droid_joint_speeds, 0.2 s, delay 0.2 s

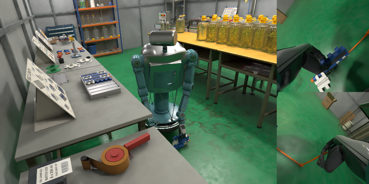R joints 20 -6 -5 37 -23 11 8, 397 -117 168, 7 3 -100, 95 30 8, 0, tips 19 36 106, 20 53 107, 7 45 62. L joints 19 2 -39 42 -47 -28 92, 313 125 147, -25 -8 -97, -94 -22 26, 11, tips 14 -33 124, 22 -58 126, 3 -59 125. Torso joints 16. Base. Camera 1742 -333 1365, -90 5 -43, 9 99 -8

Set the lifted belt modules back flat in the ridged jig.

[0.00, 0.00, 0.00, 0.00, 0.00, 0.00, 0.00, 1.00, 0.000, 0.000, 0.000, -0.003, 0.007, 0.002, 0.000, 0.000, 0.000, 0.05, -0.07, 0.00, -0.12, -0.07, 0.01, 0.07, 1.00, 0.000, 0.000, 0.000, 0.000, 0.000, 0.000, 0.000, 0.000, 0.000, 0.000, 0.000, 0.000, 0.00]
